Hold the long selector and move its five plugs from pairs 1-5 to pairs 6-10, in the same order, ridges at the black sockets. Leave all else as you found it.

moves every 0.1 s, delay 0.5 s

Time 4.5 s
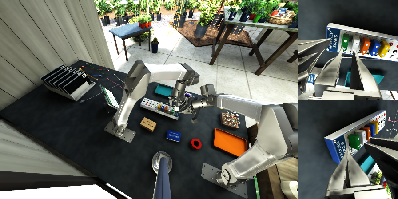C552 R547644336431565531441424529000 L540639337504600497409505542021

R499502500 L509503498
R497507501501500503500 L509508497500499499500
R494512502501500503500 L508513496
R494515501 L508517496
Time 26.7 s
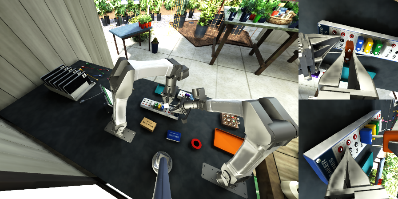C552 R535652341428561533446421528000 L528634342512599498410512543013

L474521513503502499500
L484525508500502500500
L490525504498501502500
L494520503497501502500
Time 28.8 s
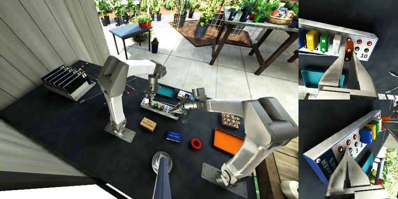C552 R535652341428561533446421528000 L503645355503600498409504541013

L502517504503499498500
L500527504502500500500
L498535503502500502500
L497534502501500503500
L497534502501500504500
L497534503
L497529503
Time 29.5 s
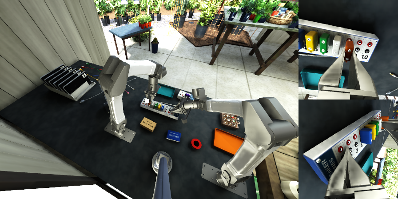C552 R535652341428561533446421528000 L503646355504600498409504541013

L499511500500500501500
L500493498500500498500
L500489497
L500489497
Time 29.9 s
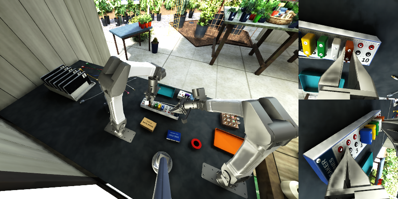C552 R535652341428561533446421528000 L503648355504600499409504541013

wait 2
R529576458476505476500 L501490498501500498510
R521562468481504482500 L500489498501500498508
R514546477487503487500 L499483496499500499500
R508532484491502492500 L498476495498499500500
R504520487493501495500 L503470494498498499500
R501508490495500497500 L511467494499496498500
R498495493496499499500 L526474490499495498500
R496484496498498501500 L540483483499495499500
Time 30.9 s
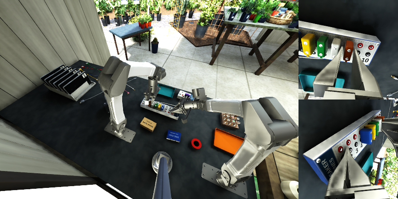C552 R535651341428561534446420528000 L502647355504600499409504541021

R495480500499499501500 L554491476
R493477504500501500500 L560499473498498500500
R486481511503501500500 L555506476498498500500
R480486516505501500500 L544509482499498499500
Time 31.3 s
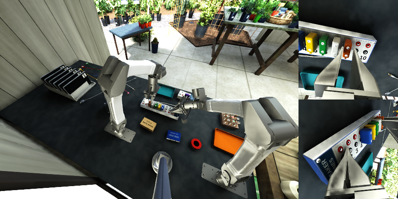C552 R535650342427560535447420527000 L503642354503600497408504540021

R479492515 L529510488499498500500
R482498512504500500500 L516511492499498500500
R487502511 L510510496499499500500
L507507498499499500500
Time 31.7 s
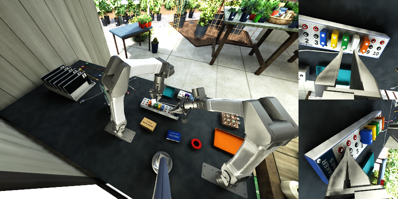C552 R535649341427560533447420529000 L517639348505600498409505541021

hold
hold
R496500509 L505503500500499501500
R496502509502502500500 L505502502501499501500
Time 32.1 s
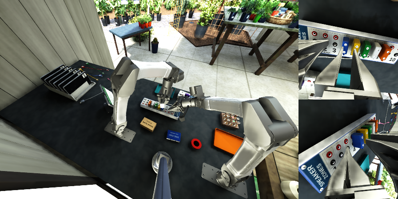C552 R530646343427559534447419526000 L523642344504600497409505542021

R496506506501502500500 L506506503502499500500
R498513502499502499500 L507512503
R503530494494502495500 L507518503
R510548485488503490500 L505524503
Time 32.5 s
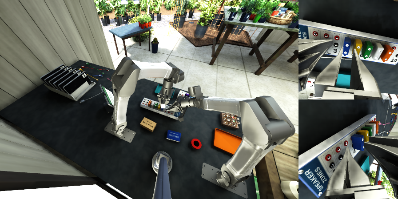C552 R529647343427559533447419526000 L524642344504600497409505541021

R517564475483504485500 L501526500
R524575466479504481500 L497525498499500503500
R532588455474505475500 L497519498
R539600445469505471500
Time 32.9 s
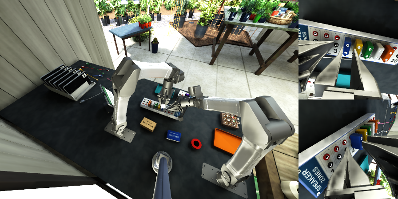C552 R529648344427559535447419526000 L525642345505600498409505541021

R541602443468506469500 L499510499500500502500
R541601443
hold
L498509499500500503479
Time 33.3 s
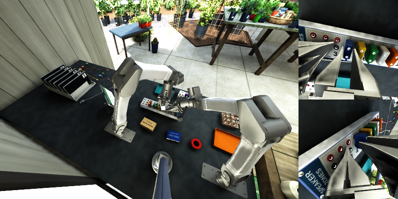C552 R530651344428560534446420527000 L525647345504600498409505541021

hold
hold
hold
hold
hold
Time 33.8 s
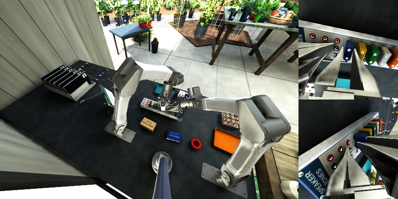C552 R530652343428561533446421529000 L525648345505600498409505541021

L501488497499500498500
L504470495499500493500
L505459493498500491500
L506451491498500489500
L507448490498500488500
L507445489498500487500
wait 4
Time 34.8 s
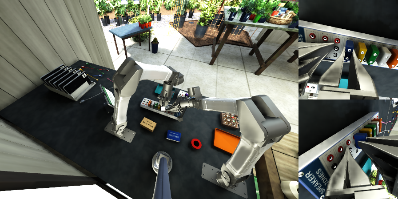C552 R530652343428561533446421529000 L525646345505600497409506541013

L492495501499502504500
L483498511502503508500
L468496519504505509500
L453494528505505508500
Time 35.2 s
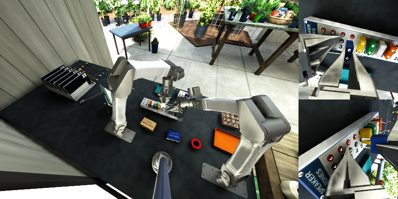C552 R530652343428561533446421529000 L526635343515599498410515541013

L441496533506505506500
L435498534506504503500
L437502529506503502500
L448506526506503500500
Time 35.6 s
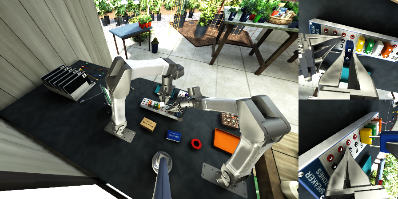C552 R530652343428561533446421529000 L524634344512599498410512542013

L463514520505503499500
L475521514504502499500
L484524507501502500500
L489523503498501501500
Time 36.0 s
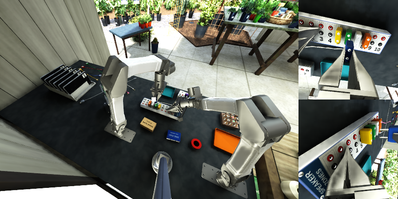C552 R530652343428561533446421529000 L506634354507600501409506541013

L494518502498501501500
L496513502
L497512501498501501500
hold
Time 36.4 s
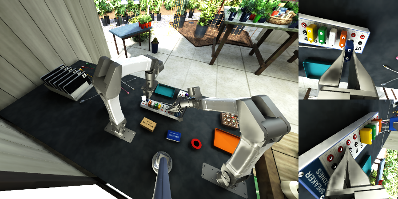C552 R530652343428561533446421529000 L498639357506600502409505541013

L498508500
hold
hold
L498507501499500501500
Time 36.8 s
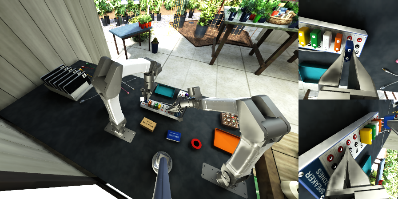C552 R530652343428561533446421529000 L497642357506600501409505541013

L499508503499499501500
L499509503498499501500
L499510502497499502500
L498512501496499503500
L498513501496499503500
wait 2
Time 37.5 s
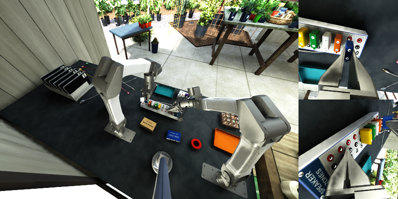C552 R530652343428561533446421529000 L497642358506600501409505541013

L499502503500499500500
L500495505503499497500
L500494505504499497500
L500494505
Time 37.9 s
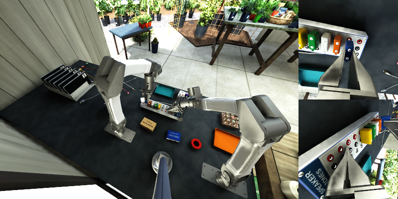C552 R530652343428561533446421529000 L497643358504600499409504541013

hold
L500496503
L499498503502499499500
L499501502501499499500
L499502502500499500500
L498504501
L498504501499499501500
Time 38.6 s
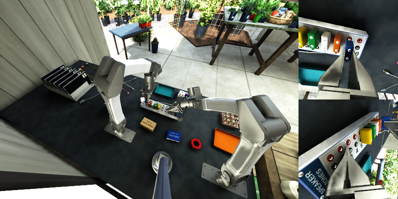C552 R530652343428561533446421529000 L497643358505600501409505541013

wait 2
L497504498498499502500
L496505496497500503500
L496505496496500503500
hold
L496507496495500504500
L496509496495500504500
hold
L497507496
hold
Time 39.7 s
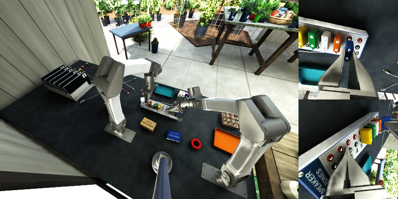C552 R530652343428561533446421529000 L497643358504600499409504541013

hold
L500510500500500499500
L502517503502501497500
L501527503502501499500
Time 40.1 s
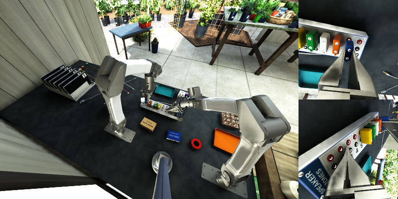C552 R530652343428561533446421529000 L497645358503600498409504541013

L498535501501501502500
L498534502
L497534502500501503500
L497533502
L497528502
L498511500499500501500
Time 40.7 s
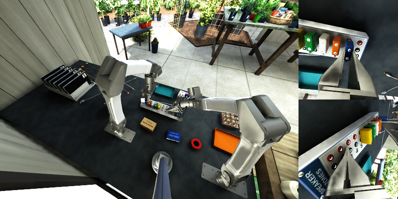C552 R530652343428561533446421529000 L497647358504600499409504541013

L499494498500500499500
L499490497500500498500
hold
hold
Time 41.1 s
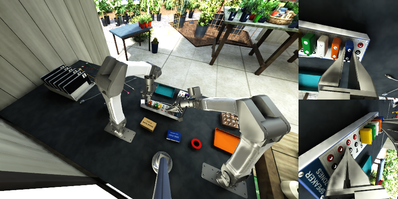C552 R530652343428561533446421529000 L497648358504600499409504541013

R532583457476505474500 L499492497500500499510
R523567468481504480500 L500491497500500499508
R515550479487503485500 L499484497499500499500
R508534487491502490500 L499476496498500499500
R504521490493501493500 L504469497499498498500
R501508492495500496500 L512466497500496497500
R497495494497499498500 L526473490500495498500
R494483496499499500500 L540482482499494499500
R493478499500500500500 L553491474498496500500
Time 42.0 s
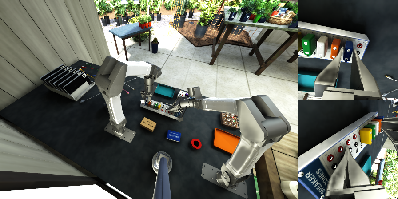C552 R530651344427560534447420528000 L496647357503600498409504541021

R492476503501501499500 L559499471498498500500
R486480510503502499500 L554506477498498500500
R480486517505502500500 L545509483499498499500
R480492517 L530510489499498499500
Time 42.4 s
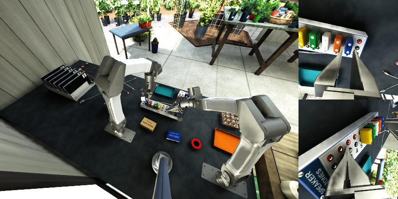C552 R530650344427559534447419527000 L499641357504600498408505539021

R482499513503501500500 L519510493499499500500
L511509496
R493506509 L508507498499499500500
hold
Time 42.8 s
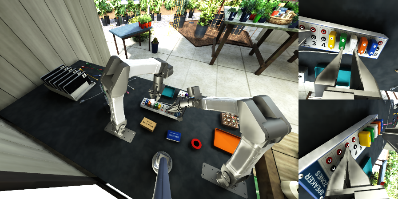C552 R528648344427560533447420528000 L514640349504600497409505542021

hold
R496507506 L510505504502499498500
R497515502500501499500 L512507508504499498500
R503532495495502495500 L510515507
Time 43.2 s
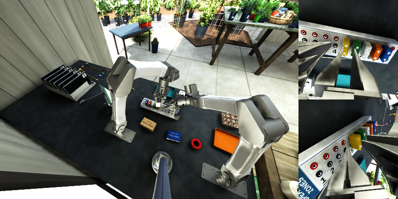C552 R524646346427559534447419526000 L518642346503600497409504542021

R510551486489503490500 L505522505502499500500
R517566476483504485500 L500525501500499502500
R524575467479504481500 L495525497
R531588455474505475500 L494520496498499504500
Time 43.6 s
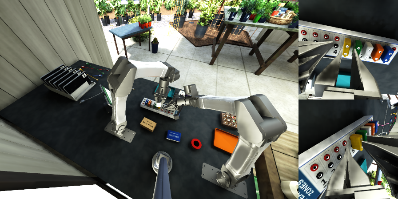C552 R524647346427559534447419526000 L519642346504600497409505541021

R538600444469505471500
R539602442469505470500
R540602442469505470500
hold
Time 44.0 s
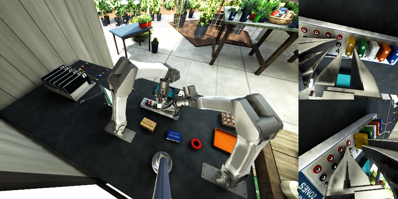C552 R524650346428561534446420527000 L520646347505600499409505541021

R539600444470505470500 L498509499500500502479
R539599445
hold
hold
hold
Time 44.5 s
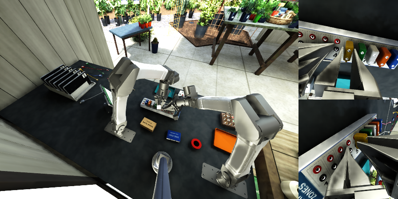C552 R524651345429562533445421529000 L519648347505600498409505541021

hold
L500489497499500498500
L502471494499500494500
L503460492499500492500
L504453491499500490500
L505450490499500489500
L505448490
L506450489499500489500
hold
L504471491
L500487493497500497500
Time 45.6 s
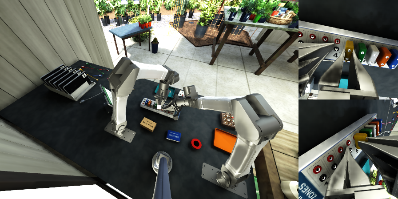C552 R524651345429562533446421529000 L519647347505600498409505541013

hold
L499495497498500499500
L494495503500502503500
L485495510502503506500
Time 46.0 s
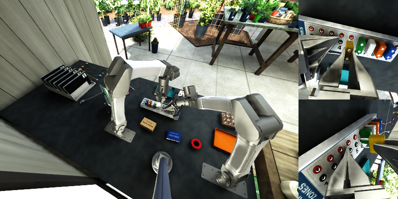C552 R524651345429562533446421529000 L521636346514599499410513542013

L469494517504505507500
L453493524505506506500
L441493530505505505500
L434494531506504504500
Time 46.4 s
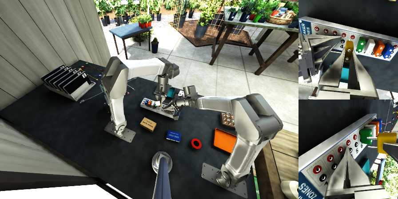C552 R524651345429562533446421529000 L520635345514599497410513541013

L437499529506503502500
L446506527506503501500
L460515521504502500500
L473522515503502500500
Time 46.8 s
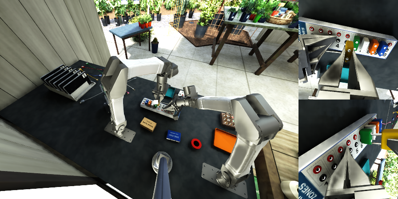C552 R524651345428562533446421529000 L514634349509600499410509543013

L484525509501502500500
L491524503498502502500
L495519501498501502500
L496515501497501502500
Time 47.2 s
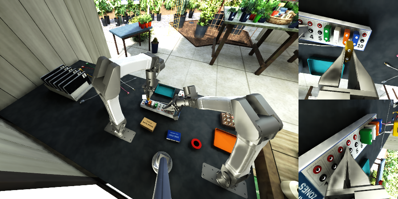C552 R524651345428562533446421529000 L497634358508600503409506541013

hold
hold
hold
hold
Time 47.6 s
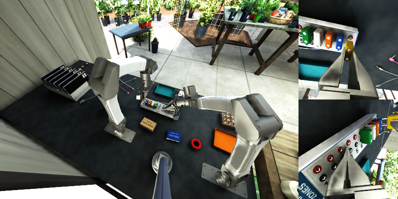C552 R524651345428561533446421529000 L492640360506600502409505541013

L498507503499500501500
L498508505499499501500
L498509505498498501500
L497510504
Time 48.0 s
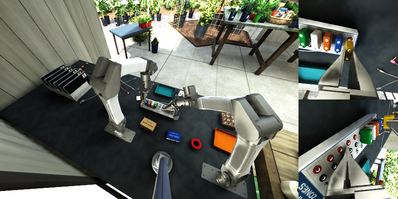C552 R524651345428561533446421529000 L492642360505600501409505541013

L497512502497499502500
L498513501496500502500
hold
L498510500497500502500
hold
